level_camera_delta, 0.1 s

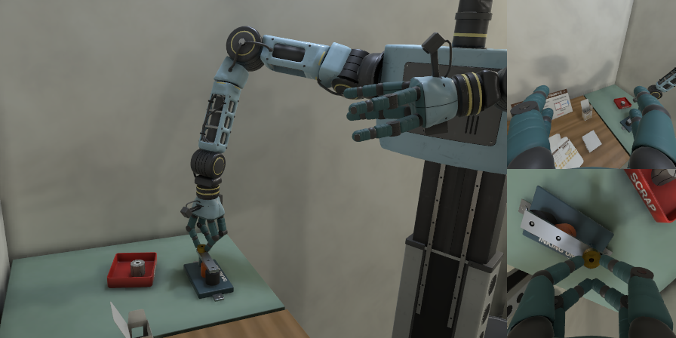R -104 543 1066, -1 100 0, -81 -1 59, 18, tips 18 -17 130, 19 17 131, -19 5 127, -19 -5 127. L 155 108 642, -96 22 14, 14 -3 99, 112, tips 19 66 131, 19 -66 131, -19 -66 131, -19 66 131. Camera 620, 1 30 95, 100 -4 0

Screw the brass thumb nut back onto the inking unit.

R508500489499574500485t500520491i499469484m500481489r500519488 L500500500500500500500
